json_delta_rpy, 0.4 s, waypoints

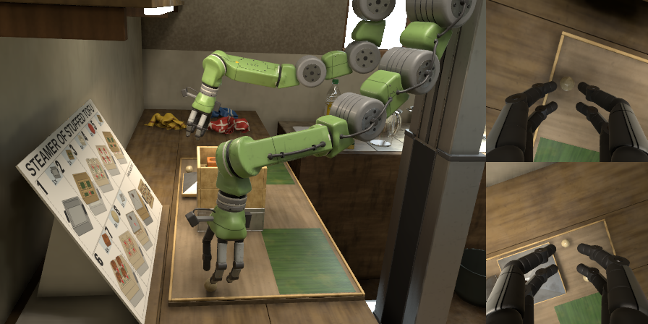R 634 -278 943, 28 -9 -96, -30 -95 1, 32, tips 18 -24 147, 18 24 147, -18 24 147, -18 -23 146. L 587 410 838, 14 4 -99, 27 -96 0, 31, tips 18 24 147, 18 -24 147, -18 -23 147, -18 23 147. Base. Camera 643 1201 1369, -11 -93 -34, -99 11 4

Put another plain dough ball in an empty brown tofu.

{"right": {"position": {"x": 0.1, "y": 0.1, "z": 0.0}, "thumb": {"thumb_x": 0.0, "thumb_y": -0.5, "thumb_z": -0.1}, "index": {"index_x": 0.0, "index_y": 0.7, "index_z": -0.3}, "middle": {"middle_x": 0.0, "middle_y": 0.5, "middle_z": 0.0}, "ring": {"ring_x": 0.0, "ring_y": -0.3, "ring_z": 0.1}}, "left": {"position": {"x": -1.4, "y": -0.7, "z": -20.5}, "rotation": {"roll": 0.0, "pitch": -0.1, "yaw": 0.0}, "thumb": {"thumb_x": 0.0, "thumb_y": 0.1, "thumb_z": 0.0}, "index": {"index_x": 0.0, "index_y": -0.1, "index_z": -0.1}, "middle": {"middle_x": 0.0, "middle_y": -0.1, "middle_z": -0.1}, "ring": {"ring_x": 0.0, "ring_y": 0.1, "ring_z": -0.1}}}
